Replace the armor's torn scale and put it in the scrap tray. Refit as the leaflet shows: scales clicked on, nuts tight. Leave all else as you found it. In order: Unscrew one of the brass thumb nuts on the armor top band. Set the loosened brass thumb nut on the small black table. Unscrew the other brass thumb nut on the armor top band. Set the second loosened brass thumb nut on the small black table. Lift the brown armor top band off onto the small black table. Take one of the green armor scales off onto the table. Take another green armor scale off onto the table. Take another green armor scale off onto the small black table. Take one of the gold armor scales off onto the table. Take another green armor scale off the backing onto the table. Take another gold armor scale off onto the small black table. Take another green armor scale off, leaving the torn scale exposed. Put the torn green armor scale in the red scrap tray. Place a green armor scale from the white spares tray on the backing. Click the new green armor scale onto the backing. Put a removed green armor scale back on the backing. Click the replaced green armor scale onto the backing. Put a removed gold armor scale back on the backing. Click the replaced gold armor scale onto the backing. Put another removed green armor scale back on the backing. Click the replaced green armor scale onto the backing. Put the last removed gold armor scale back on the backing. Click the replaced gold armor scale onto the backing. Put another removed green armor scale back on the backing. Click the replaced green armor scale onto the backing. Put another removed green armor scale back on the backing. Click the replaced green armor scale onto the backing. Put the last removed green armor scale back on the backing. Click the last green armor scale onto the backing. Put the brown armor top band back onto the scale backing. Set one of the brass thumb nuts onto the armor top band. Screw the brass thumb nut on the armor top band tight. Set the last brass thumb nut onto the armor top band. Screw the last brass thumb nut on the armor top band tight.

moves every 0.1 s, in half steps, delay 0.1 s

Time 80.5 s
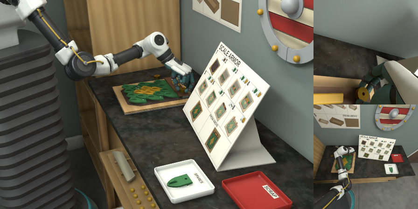C526 R516674644500600499599500487019t516529624i524564625m506563625r490540558l479541553e421633608

R496496500502404500500m500494498r500501499l500501499
R496496498502410500500
R496494498502422500500
R496494498502450500500r500501499
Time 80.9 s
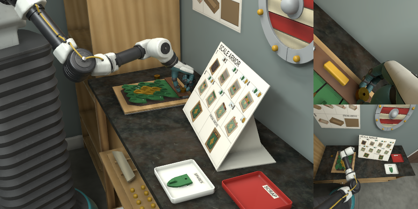C526 R516674644501600500582500557019t514529624i524564626m506563626r490541557l478542551e426622591

hold
hold
Rr499501499
hold
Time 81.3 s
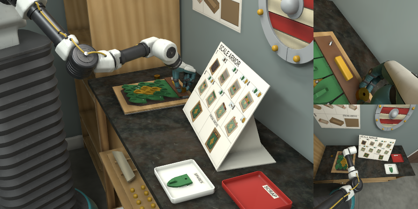C526 R516674644501600500572499569019t514529624i524564626m506563626r490542556l478542551e427621590

Rt500505499i499496499m500496499r500501500
R496496498500498502500t501500500i500499500m500499500r501499500
R496496498498516502500t500498500i500502500m500502500
R496496498498546502500t500496500i500504500m500504500
R496496498500572500500t500495500i500504500m500504500
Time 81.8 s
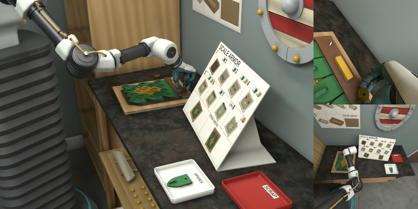C526 R516674644500600500577500564023t514528624i524566626m505565626r491542556l478542551e426623591

R498498500500588500500t500498500
R500498502500598500500
R500498502500602500500i500501499m500502499r500499502l500499502
R500498502498602500500t501500500r500499506l500499503
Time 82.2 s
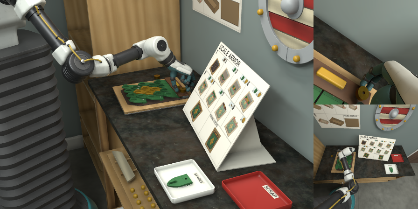C526 R516674643500600501600500508029t514525624i524569626m505569626r491541556l478542551e421631603

R500496502498604500500t501499500m501501499r499499505l500499503
R500496502498602500500l501498505
R500496502498602500500r500500502
R498496502498602500500t500504500i500496500m500496500r500500505l501499505
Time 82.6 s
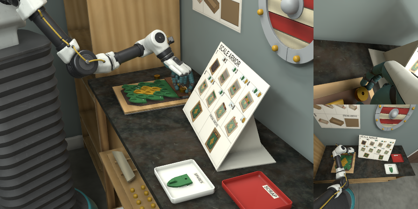C526 R516674643500600501586501448031t515524624i524570625m506570625r490540561l478540555e422633619

R498496502498598500500
R498496500498592500500i500496500m500496500l500500502
R496494500498562500500t500498500i500496500m500496500
Ri500496500m500496500
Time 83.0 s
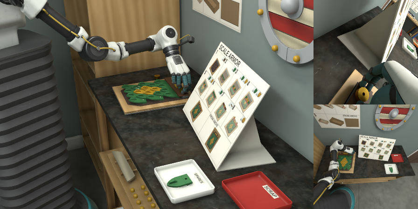C526 R516675644500600500534500406025t514526624i524566625m506566625r490540566l479539560e431624638

Ri500496500m500495500
R496496500500496500500t501501500i499500500m500499500
Rt501506499i499499499m500499499r500500499l500500499
R496496502500494500500r500500497l501500497
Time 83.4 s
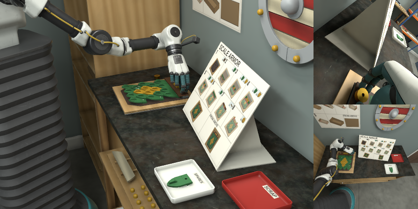C526 R516674643500600500524500403024t515525624i524563625m506563625r490540566l479539560e433621641

R496496500500482500500m500498499
R498496500500466500500i500497500m500497499r500500497
R498494500500458500500t500505499i500496499m500496498r500500497l500500497
R498492500500456500500t499505499m500497499
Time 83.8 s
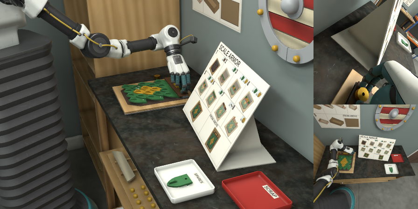C526 R516674644500600500539500408022t516527624i524564625m506563625r490540563l479539557e430626636

R498494500500442500500t499506499i499496499m500496499r500500497
R498494500502424500500t499507499i499496499r500501497l501501498
R496494500502414500500t499506499l501501498
R496494500500410498500t499507499r500501498
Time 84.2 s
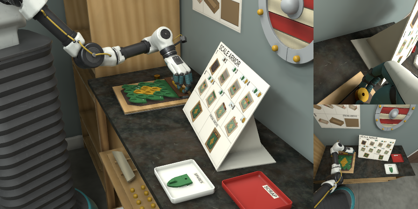C526 R516674644500600500575500434021t516527624i524563625m506563625r490540559l479540554e423632622

R496494500500410498500t499508498i499495499r500501498l500501498
R496494500500410500500t499509498m500495498
R496496500500410500500i499494499
R496496500502412500500t498508498i499493498r499501499l499501499
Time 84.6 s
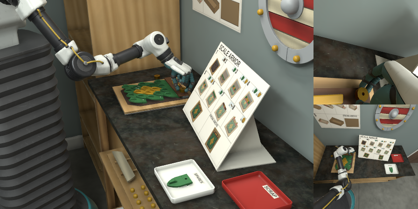C526 R516674644500600499600500491021t516528624i524564625m506563625r490541557l479541552e421632604

R496494500502438500500
R496492500
hold
hold
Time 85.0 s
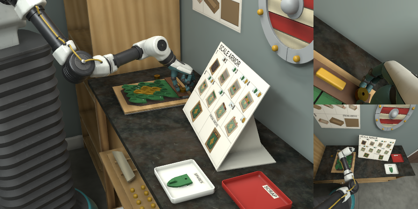C526 R516674644501600499596500527021t515528624i524564625m507564625r490542556l478542551e422628596

R496496500500498500500t500507499i499494499r500501499
R496498500500504500500t500503499i500498499m500498499r500501500
R496500500502536502500t500499500i500501500m500501500r500499500
R498500500502570502500t500497500i500503500m500503500r500499500
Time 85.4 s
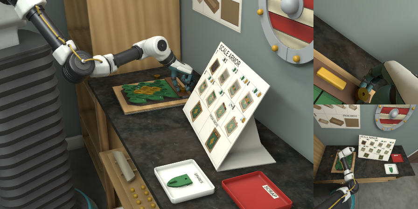C526 R516674644501600499596499527021t514528624i524564626m507564626r490543556l478542551e422628596

R498500500500590500500t501495500i500504500m500504500
R498500500498596500500t500497500
R498498500500598500500t500499500
R498496500500596500500i500502500m500502500r500499502l501499502
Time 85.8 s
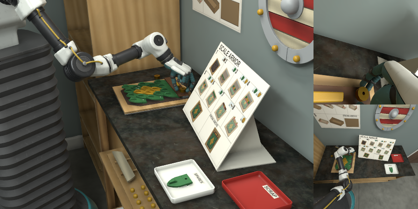C526 R516674644500600500594500465030t514524624i524568625m507569626r490542556l478542551e422633616

R498498500498596500500t501500500r500499506l500499503
R498498500498596502500t501505501i500495500m500494500r500499510l501497509
R498496502498596500500m500494500l501498507
R496494502498590500500i500494500m500494500
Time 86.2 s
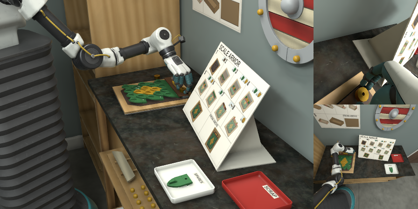C526 R516675644500600501560500420029t515525624i524569626m507569626r490540562l478540555e426630630

R496494500498558500500t500500499i500494500m500494500r500500501
Rt501504499i500499500m500498499
R496496498500502500500t501509498i499497499m499496498r500500499l500500499
R494496500500498500500t502513498m499496498r500500497l501500497
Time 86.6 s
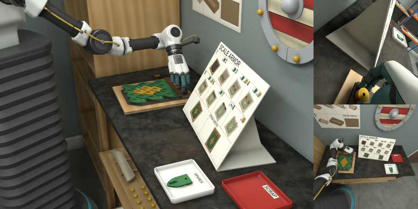C526 R516674644500600500522500403022t514526625i524563626m507564626r490540566l479539559e434621641

R496496500500496500500t501512497
R496496500500494500500i499496499m500495498r500500497l501501497
R496496500500478500500t501512497r500500497l501501497
R496494498500462500500t500510498
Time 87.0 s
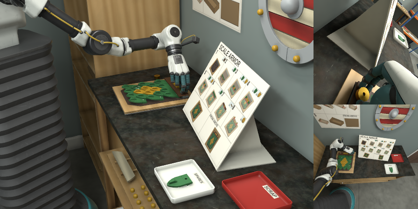C526 R516674644500600500525500403021t515528625i524564626m506564626r490540563l479539556e433621641

R496494498500456500500r500500497l500500498
R496492498500456500500r500501497l500500498
R498492500500440500500t499512497i499494498
R498494500500420498500t499513497m500494498r500501497l500501498
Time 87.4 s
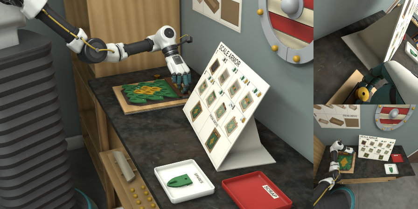C526 R516674644499600500555500416021t516528625i524564626m506563626r490541559l479540553e427630631

R496494500500408498500t499513496i499493498
R496492498500412498500r500501498
R498492500500442500500l500501499
R498490500t499512497r500501499
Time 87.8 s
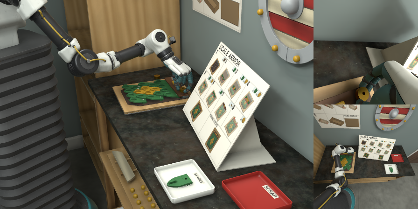C526 R516674644500600500590500457020t515529625i524564626m506564626r490542557l479541551e422633617

hold
Rt499509498i499495499m500495498
hold
hold
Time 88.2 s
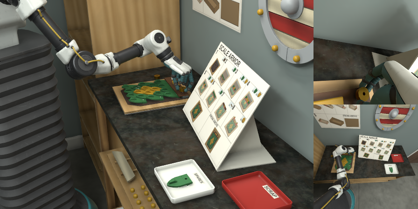C526 R516673644500600500594500466020t514528625i524564626m507564626r490542556l478542551e421633614

R498490500
R496486500
R496478500
R498478502500496500500
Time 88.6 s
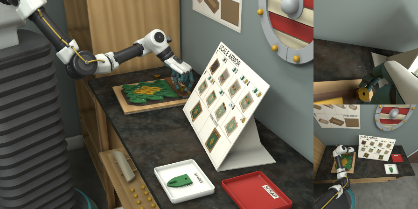C526 R516672644500600500594500466021t514528625i524564626m507564626r490542556l478542551e422633613

R514478514500476500500
R532484526500454500500
R544494535500438500500
R545508537500434500500t501511497i499495498m499494497
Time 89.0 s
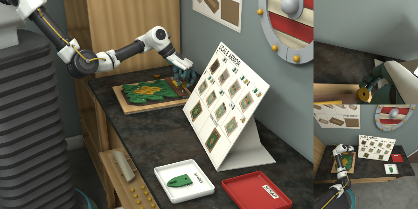C526 R519669646500600500598500481021t514528625i524564626m507564626r490542556l478542551e424631613

R545522539500430498500t501512497i499494498m499493497
R545532539502432498500t502513497
R542536535502438498500
R538536533502444498500
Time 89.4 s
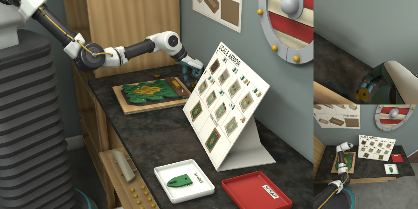C526 R529674654499600499596501528020t514528625i524563625m506564625r490542556l478542551e431626617

R528534526500454498500t501513497
R518530518500470498500
R506524510500484500500t500506499i500497499m500497499
Rt501500500i500499500m500499500
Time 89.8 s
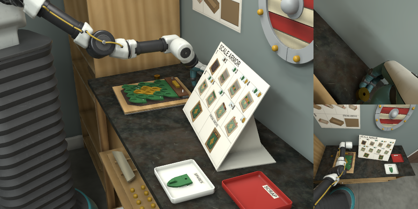C526 R535682659500600500582500557020t514528625i524563625m506564625r490542556l478542551e439617628

Rt500498500i500502500m500502500
Rt500496500i500505500m500504500
Rt500490500i500511500m500510500r500499502l500499501
Rt501489500m500511500r500497503l500498505
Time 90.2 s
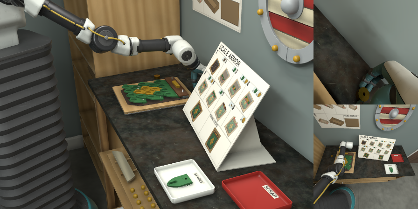C526 R536683660500600500580500559024t514527625i524566626m506566626r490542556l478542551e441615630

Ri500506500m500507500r500498506l500499504
Rt501494499m500504500r500499504l501498504
Rt501497499r500500503l501499504
Rt501500500m501501500r500500502l501499504
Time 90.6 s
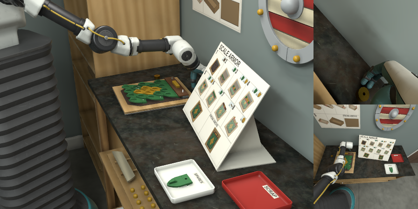C526 R536683660500600500581500559042t515517624i524574625m506575625r490540561l478540555e441615630

Rt500503500r500500502l500501503
Rr500500502l500500502
Rt500503500r500500502l500500501
Rt500502500
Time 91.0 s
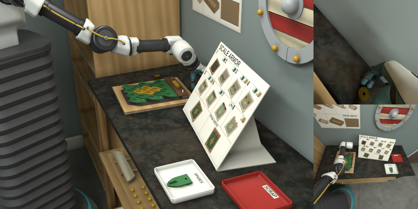C526 R536683660500600500581500559041t515518624i524574625m507575625r490540564l479539559e441615630

Rr500500502
R494494498t500504500i500496500m500496500
R486478498500504500500i500495500m500495500
R476458500500508500500t500504500
R460448501500514500500t500504500i500497500m500496500
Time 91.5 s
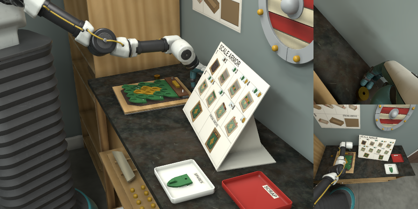C526 R535681659500600500582500558033t515522624i524570625m507571625r490540566l479539560e440617628

R446452503500518500500t499500500i500499500m500499500
R436456503500522500500t500502500i500499500m500498500
R422454503500528500500t500502500i500498500r500500499
R410454505502534500500t500502500i500499500
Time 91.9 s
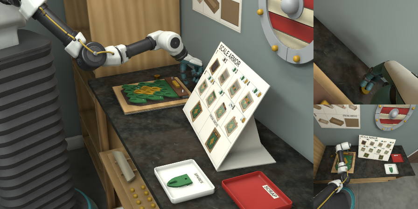C526 R524672660500600500589500546029t515524624i524568625m507569625r490540566l479539560e431626617

R418470505502530500500t500503500i500498500m500498500
R440490503500522502500t499500500i500501500m500499500
R466502502500512502500r500500501
Rt500499500m500501500
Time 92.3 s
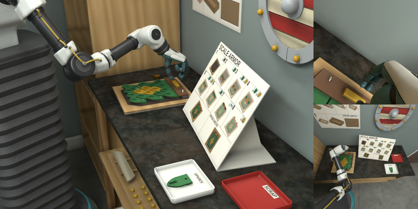C526 R509668660501600500596499529026t515526624i524567625m507567625r490540566l479539560e420633609

R498498502
hold
hold
R500508502
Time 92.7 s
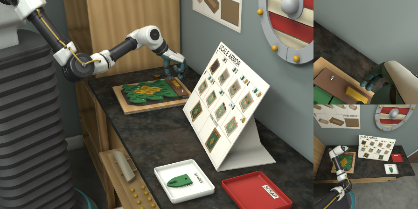C526 R509668660500600500596500528027t515526624i524568625m507568625r490540566l479539560e419634609

R502518504498498502500
R502526504
R500522502
R498518500t500505499i500497499m499497499r500501499l500500499
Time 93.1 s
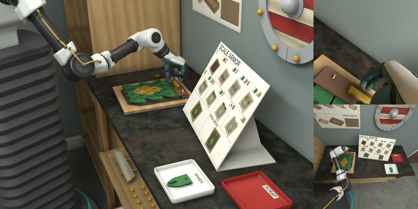C526 R510672661499600500596501529027t515526624i524568625m507568625r490540566l479539560e419634611

R498510500t500501500i500499500m499500500l501500500
R498502500t500506499i500497499m500497499l500500499
Rt501511497i499495499m500495498r500500497l500501498
Rt500498500i500501500m500500501r500500501l500500501
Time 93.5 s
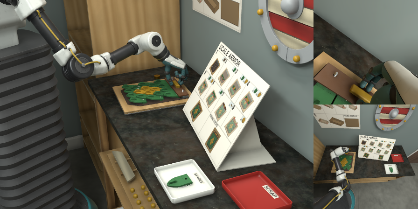C526 R510675661499600500596501529021t515530624i524565625m506566625r490541565l479539559e419635612

Rt500500501i500498501m500497501l500500501
Rt499494502
Rt500496501i500497500m500495500
Ri500495500m500495500
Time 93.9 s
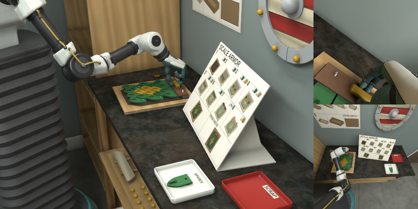C526 R510675661499600500596501529018t515529624i524563625m506563625r491541566l479539559e418635611

Rt500498500i500495500m500495500
Rm501500500
Rt500504499i500499499m500499499
Rt501510498i499496498m500496498r500500498l500500499
Rt501516496i499493497m499492497r500500497l501500497
